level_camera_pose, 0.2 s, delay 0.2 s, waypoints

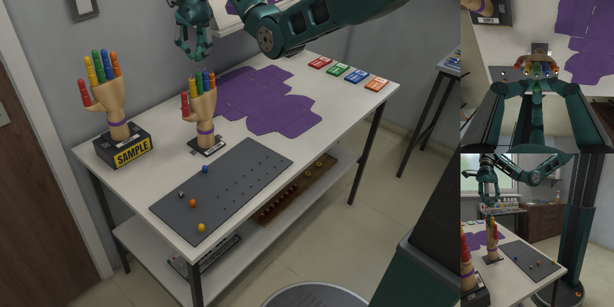R -94 454 934, 0 100 0, 95 0 31, 10, tips 0 -14 151, 11 6 152, -12 7 152. Base. Camera 790, 0 66 75, 100 1 0
R476613484500600500595500531010t500500500i500500500m500500500 B500500500

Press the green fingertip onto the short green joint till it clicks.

R476619484500600500595500531018t500524485i470483475m530483476
